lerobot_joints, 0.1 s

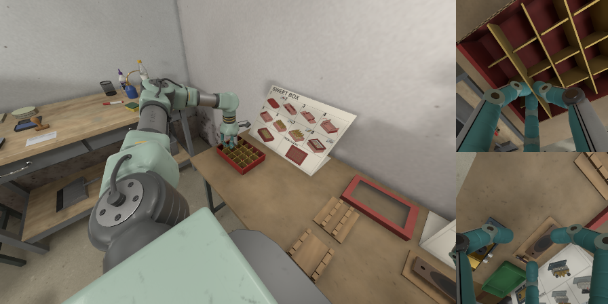R joints 92 43 -77 110 143 -129 105, 461 -201 1040, 0 0 -100, 98 17 0, 53, tips 0 -35 136, 30 18 136, -30 17 136. L joints 104 71 -123 83 122 -82 124, 458 534 887, 2 -2 -100, 2 -100 2, 2, tips 0 10 147, 6 -5 147, -8 -5 146. Torso joints 371. Base. Head 52 43. Camera 77 67 1410, 45 57 -69, 79 -62 0
{"right_j1.pos": 92.0, "right_j2.pos": 42.6, "right_j3.pos": -76.8, "right_j4.pos": 110.0, "right_j5.pos": 143.0, "right_j6.pos": -129.5, "right_j7.pos": 104.9, "right_grip.pos": 38, "right_thumb_x.pos": 0.0, "right_thumb_y.pos": -34.8, "right_thumb_z.pos": 136.1, "right_index_x.pos": 29.9, "right_index_y.pos": 17.5, "right_index_z.pos": 135.9, "right_middle_x.pos": -29.8, "right_middle_y.pos": 17.4, "right_middle_z.pos": 135.8, "left_j1.pos": 103.9, "left_j2.pos": 71.0, "left_j3.pos": -122.9, "left_j4.pos": 83.3, "left_j5.pos": 121.6, "left_j6.pos": -82.0, "left_j7.pos": 124.4, "left_grip.pos": 1, "left_thumb_x.pos": 0.0, "left_thumb_y.pos": 9.9, "left_thumb_z.pos": 146.7, "left_index_x.pos": 6.4, "left_index_y.pos": -4.8, "left_index_z.pos": 146.6, "left_middle_x.pos": -7.7, "left_middle_y.pos": -5.0, "left_middle_z.pos": 146.1, "t1.pos": 370.6, "forward.pos": 0.0, "left.pos": 0.0, "turn_left.pos": 0.0, "pan.pos": 51.8, "tilt.pos": 43.2}

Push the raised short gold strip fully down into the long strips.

{"right_j1.pos": 92.0, "right_j2.pos": 42.6, "right_j3.pos": -76.8, "right_j4.pos": 110.0, "right_j5.pos": 143.0, "right_j6.pos": -129.5, "right_j7.pos": 104.9, "right_grip.pos": 38, "right_thumb_x.pos": 0.0, "right_thumb_y.pos": -34.9, "right_thumb_z.pos": 136.1, "right_index_x.pos": 29.9, "right_index_y.pos": 17.3, "right_index_z.pos": 136.0, "right_middle_x.pos": -29.8, "right_middle_y.pos": 17.5, "right_middle_z.pos": 135.7, "left_j1.pos": 103.9, "left_j2.pos": 71.0, "left_j3.pos": -122.9, "left_j4.pos": 83.3, "left_j5.pos": 121.6, "left_j6.pos": -82.1, "left_j7.pos": 124.4, "left_grip.pos": 2, "left_thumb_x.pos": 0.0, "left_thumb_y.pos": 10.9, "left_thumb_z.pos": 146.7, "left_index_x.pos": 7.4, "left_index_y.pos": -4.8, "left_index_z.pos": 146.6, "left_middle_x.pos": -8.7, "left_middle_y.pos": -5.0, "left_middle_z.pos": 146.1, "t1.pos": 370.6, "forward.pos": 0.0, "left.pos": -0.1, "turn_left.pos": 0.0, "pan.pos": 51.8, "tilt.pos": 43.2}
